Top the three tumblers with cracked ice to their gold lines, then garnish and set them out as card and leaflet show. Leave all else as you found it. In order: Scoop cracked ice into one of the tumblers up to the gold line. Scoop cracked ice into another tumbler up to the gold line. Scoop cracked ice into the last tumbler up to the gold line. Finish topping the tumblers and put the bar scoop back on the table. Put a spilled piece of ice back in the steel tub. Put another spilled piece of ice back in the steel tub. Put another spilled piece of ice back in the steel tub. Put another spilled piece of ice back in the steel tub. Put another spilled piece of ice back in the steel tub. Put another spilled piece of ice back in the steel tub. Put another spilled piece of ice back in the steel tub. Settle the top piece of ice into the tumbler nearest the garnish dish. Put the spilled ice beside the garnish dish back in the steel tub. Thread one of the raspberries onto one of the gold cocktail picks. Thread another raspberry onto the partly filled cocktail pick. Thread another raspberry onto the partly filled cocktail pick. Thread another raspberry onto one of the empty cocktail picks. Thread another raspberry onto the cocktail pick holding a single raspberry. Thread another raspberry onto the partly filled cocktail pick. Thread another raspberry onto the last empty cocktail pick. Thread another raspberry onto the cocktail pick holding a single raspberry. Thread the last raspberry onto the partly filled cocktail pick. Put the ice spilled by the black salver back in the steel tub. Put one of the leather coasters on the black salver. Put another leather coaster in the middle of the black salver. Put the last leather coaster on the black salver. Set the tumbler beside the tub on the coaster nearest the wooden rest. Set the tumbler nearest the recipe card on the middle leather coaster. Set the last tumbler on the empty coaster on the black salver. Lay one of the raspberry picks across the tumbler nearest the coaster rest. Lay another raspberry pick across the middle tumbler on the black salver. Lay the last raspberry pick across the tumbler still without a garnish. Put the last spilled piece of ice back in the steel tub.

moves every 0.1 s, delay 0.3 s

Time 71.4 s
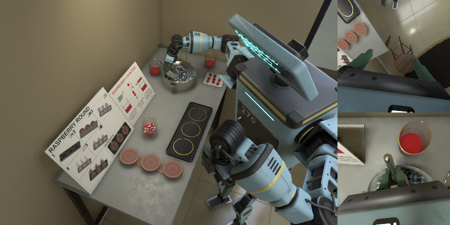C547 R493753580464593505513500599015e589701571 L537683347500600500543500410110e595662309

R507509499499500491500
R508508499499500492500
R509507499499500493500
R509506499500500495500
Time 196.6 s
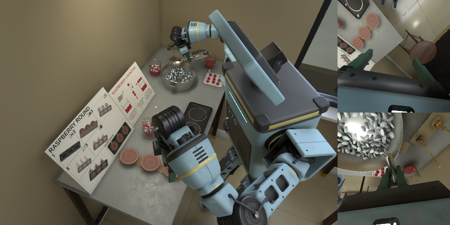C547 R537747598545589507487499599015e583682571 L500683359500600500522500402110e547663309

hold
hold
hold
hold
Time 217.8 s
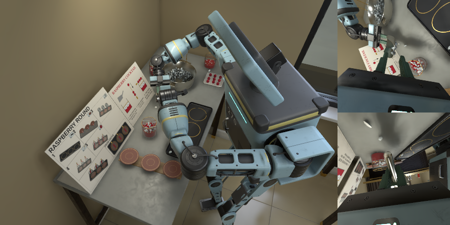C547 R491749505511555418599499513015e552685567 L495720476491571570509570430032e523688364

hold
hold
hold
hold
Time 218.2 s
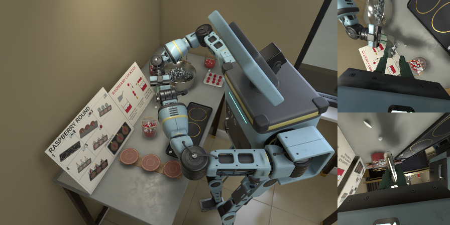C547 R491749505511555418599499513015e552685567 L495720476491571570509570430032e523688364

hold
hold
hold
hold
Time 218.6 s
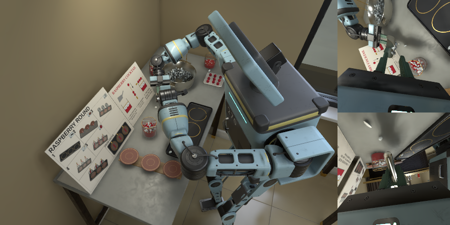C547 R491749505511555418599499513015e552685567 L495720476491571570509570430032e523688364

hold
hold
hold
hold
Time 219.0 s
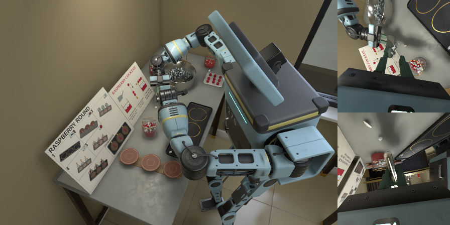C547 R491749505511555418599499513015e552685567 L495720476491571570509570430032e523688364

hold
hold
hold
hold
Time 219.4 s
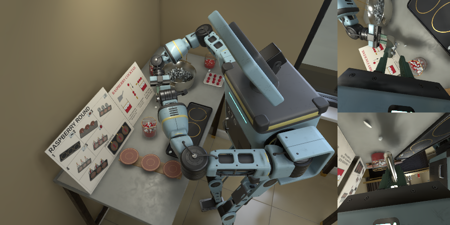C547 R491749505511555418599499513015e552685567 L495720476491571570509570430032e523688364

hold
hold
hold
hold
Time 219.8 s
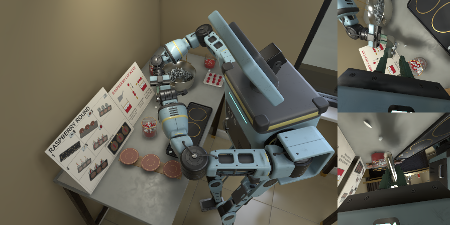C547 R491749505511555418599499513015e552685567 L495720476491571570509570430032e523688364

hold
hold
hold
hold
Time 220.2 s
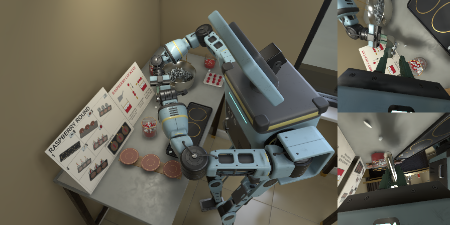C547 R491749505511555418599499513015e552685567 L495720476491571570509570430032e523688364

hold
hold
hold
hold
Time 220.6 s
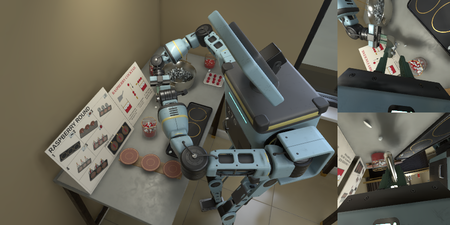C547 R491749505511555418599499513015e552685567 L495720476491571570509570430032e523688364

hold
hold
hold
hold
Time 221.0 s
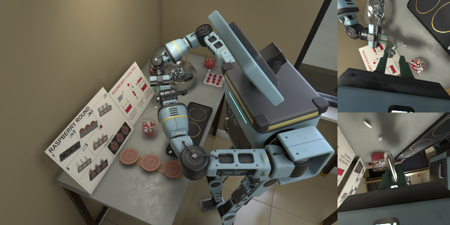C547 R491749505511555418599499513015e552685567 L495720476491571570509570430032e523688364

hold
hold
hold
hold
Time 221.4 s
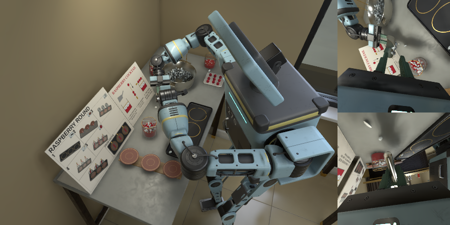C547 R491749505511555418599499513015e552685567 L495720476491571570509570430032e523688364

hold
hold
hold
hold
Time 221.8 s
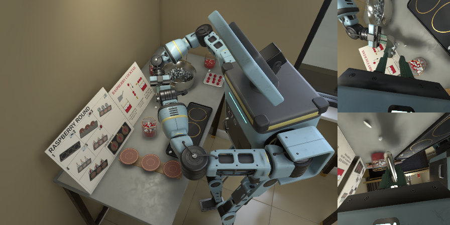C547 R491749505511555418599499513015e552685567 L495720476491571570509570430032e523688364

hold
hold
hold
hold
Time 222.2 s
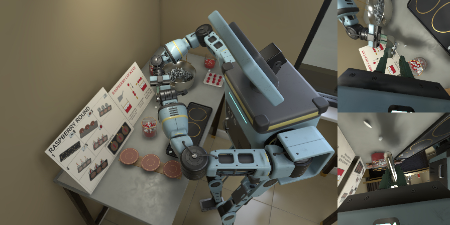C547 R491749505511555418599499513015e552685567 L495720476491571570509570430032e523688364

hold
hold
hold
hold
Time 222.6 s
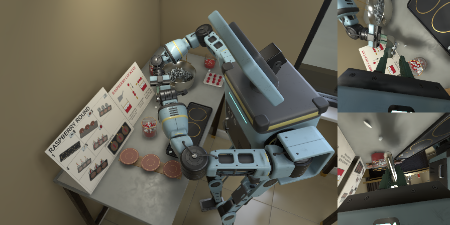C547 R491749505511555418599499513015e552685567 L495720476491571570509570430032e523688364

hold
hold
hold
L499504503
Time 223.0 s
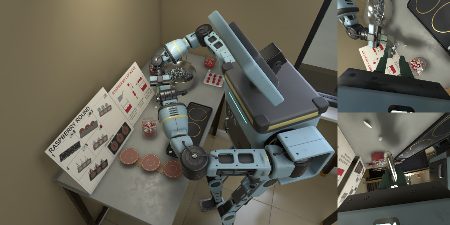C547 R491749505511555418599499513015e552685567 L495720476491571570509570430032e523688364

L498508507
L497512511
L497514513
L498515514
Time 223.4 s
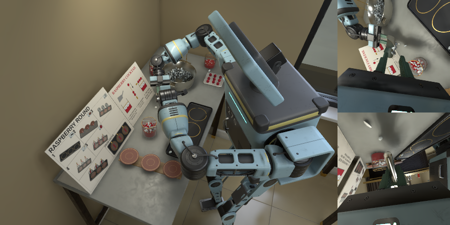C547 R491749505511556418599499513015e552685567 L495721477491571570509570430032e523688365

L498514513
L499510510
L500507507
L499504504
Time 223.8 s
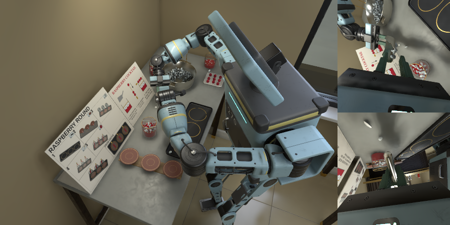C547 R491749505511556418599499513015e552685567 L494727482491571570509570430032e523691371

hold
L500500500
L501500500500500500494
hold
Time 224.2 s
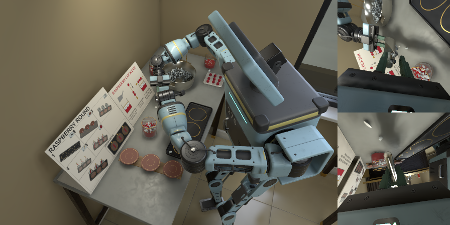C547 R491749505511555418599499513015e552685567 L493730486491571570509570430032e524693374

L500500500500500500494
hold
L500500500500500500494
hold
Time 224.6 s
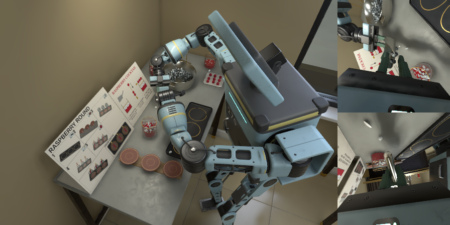C547 R491749505511555418599499513015e552685567 L494730486491571570509570430026e524693374

L500500500500500500494
hold
L500500500500500500497
hold
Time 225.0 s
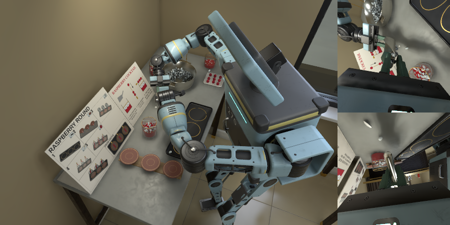C547 R491749505511556418599499513015e552685567 L493730486491571570509570430016e524693374

hold
hold
hold
L500498498
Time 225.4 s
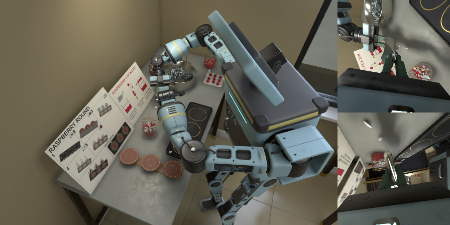C547 R491749505511556418599499513015e552685567 L493730486491571570509570430011e524693374

L500496496
L501494494
L501493493
L501492492
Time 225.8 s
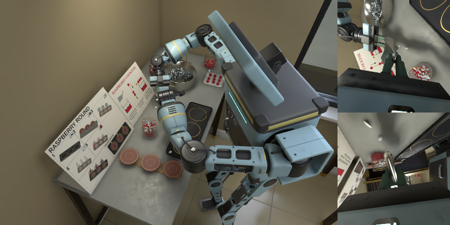C547 R491749505511555418599499513015e552685567 L493730485491571570509570430011e524693374

L501492492
L501492493
L501492495
L501490501
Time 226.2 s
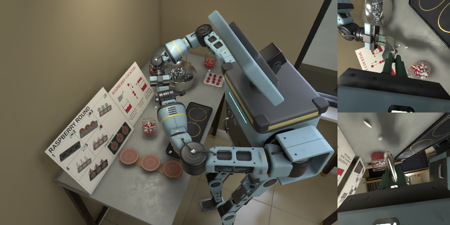C547 R491749505511555417599499513015e552685567 L494727482491571570509570430010e523692371

L501489507e500490507
L501489512
L500492514
L499501515
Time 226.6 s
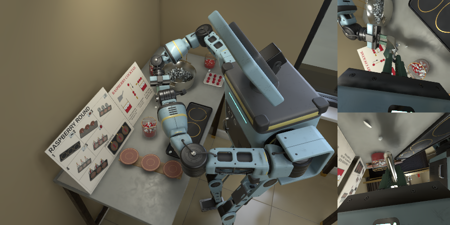C547 R491749505511555418599499513015e552685567 L494723481491571570509571430010e523690369

L498509515
L498514514
L499512512
L500506507
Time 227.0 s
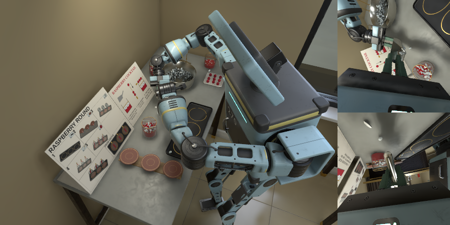C547 R491749505511555418599499513015e552684567 L494720486491571570509570430010e524687375

hold
hold
hold
hold
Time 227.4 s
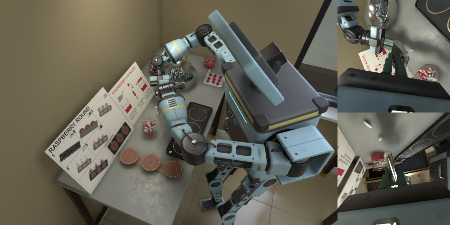C547 R491749505511555418599499513015e552684567 L493725492491571570509570430010e525690380

L500500500500500500512
hold
hold
hold
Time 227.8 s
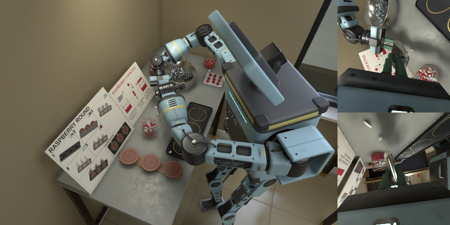C547 R491749505511555418599499513015e552684567 L493725491491571570509570430010e525690380

hold
hold
hold
hold
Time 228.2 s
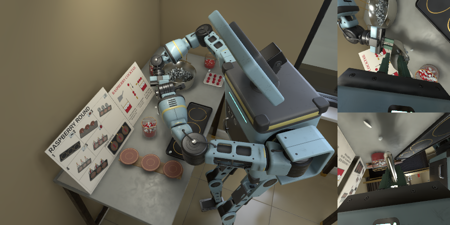C547 R491749505511555418599499513015e552684567 L493725491491571570509570430022e525690380

hold
L500500499
L500496496
L501492492
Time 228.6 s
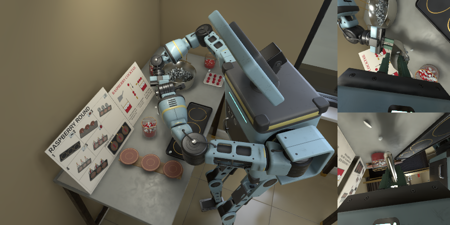C547 R491749505511555418599499513015e552684567 L493725491491571570509570430022e525690380

L502486486
L502483480500500500508
L502489477e497493476
L503498477e498497475
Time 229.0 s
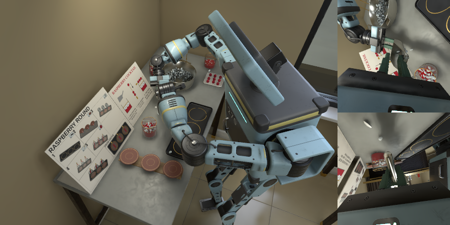C547 R491749505511555417599499513015e552684567 L494723490491571570509570430022e524689378

L503503481e499502479
L502504486e500504484
L501503492e500503491
Le500501497
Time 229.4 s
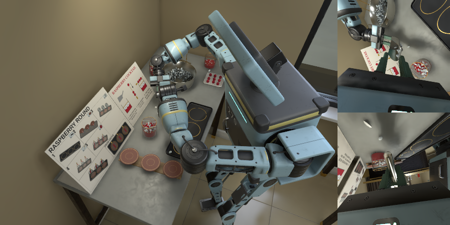C547 R491749505511555418599499513015e552684567 L495719480491571570509571430030e523687368

hold
L500500501501500500500
hold
L500500500500500500500
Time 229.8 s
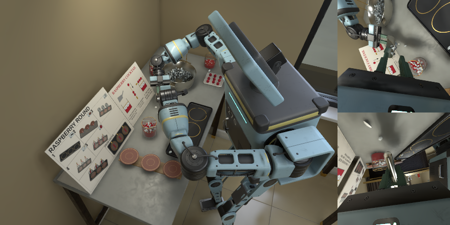C547 R491749505511555418599499513015e552685567 L495720476491571570509571430030e523688364

hold
L499499503
L499498507
L498495512
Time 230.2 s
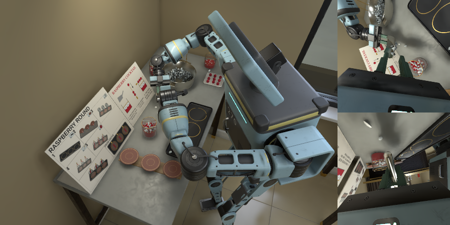C547 R491749505511555418599499513015e552685567 L495720476491570570509571430030e523688364

L496494515
L496494517
L497494517
L498495513
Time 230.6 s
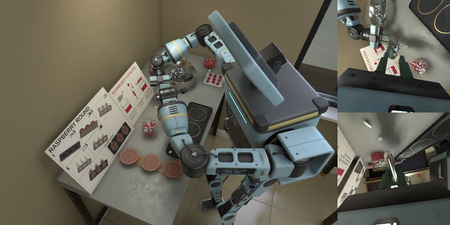C547 R491749505511555418599499513015e552685567 L495719478491571570509571430030e523688367

L498497508
L499498504
hold
hold
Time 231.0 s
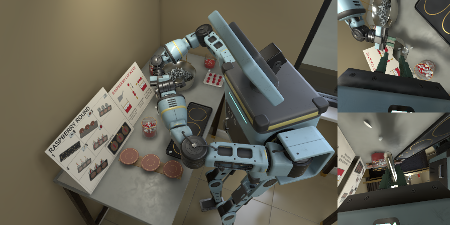C547 R491749505511555418599499513015e552685567 L493716486491571570509571430030e523686375

hold
L503503496500498498500
L506507491501496495500e499501488
L508510486501493493500
L510512484501492492500
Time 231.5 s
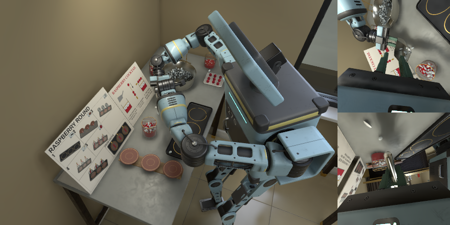C547 R491749505511555418599499513015e552685567 L493716487491571570509571430030e523686376

L509514488501493493500
L506514495501495495500
L503513504500497497500
L500513510
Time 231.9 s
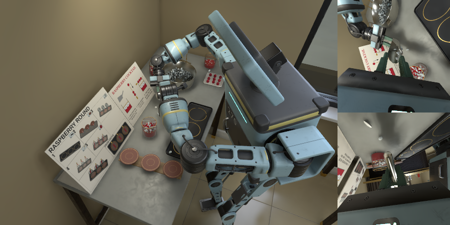C547 R491749505511555418599499513015e552684567 L496720482491570570523570433030e523687369

L499510511
L499508508
hold
hold
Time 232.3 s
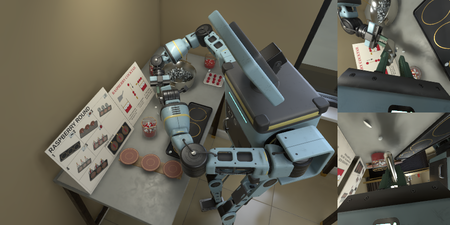C547 R491749505511555418599499513015e552684567 L498725482491570570529570434030e523691369

L500500500500500500496
L500500500
L500500500500500500496
hold
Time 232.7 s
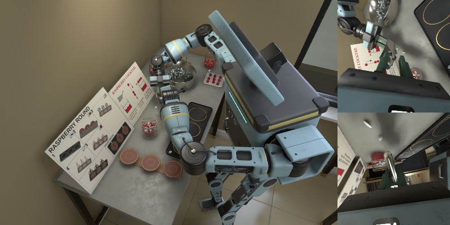C547 R491749505511555418599499513015e552684567 L498728485491570570529569434030e524692371

L500500500500500500496
hold
L500500500500500500496
hold
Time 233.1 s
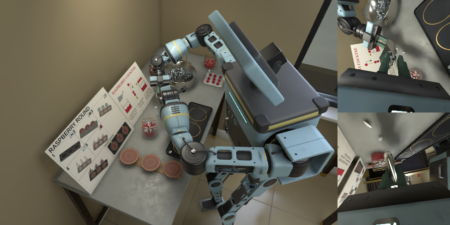C547 R491749505511555418599499513015e552684567 L498728485491571570529569434022e524692372

L500500500500500500496
hold
L500500500500500500497
hold
